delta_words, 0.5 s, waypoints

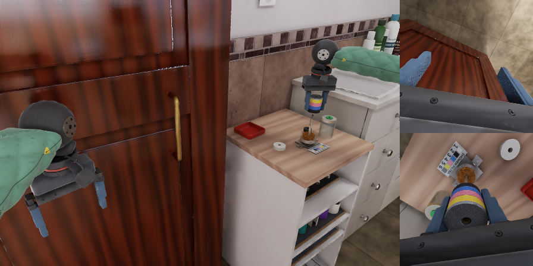R 440 430 1017, 0 100 0, -100 0 2, 48. L -266 425 440, 0 100 0, -76 0 -65, 110. Base. Camera 596, -1 47 88, 100 1 0

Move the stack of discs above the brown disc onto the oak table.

R left 48 down 23 away 72 cw 9 close 4 L left 1 down 1 tipaway 0 B500500500
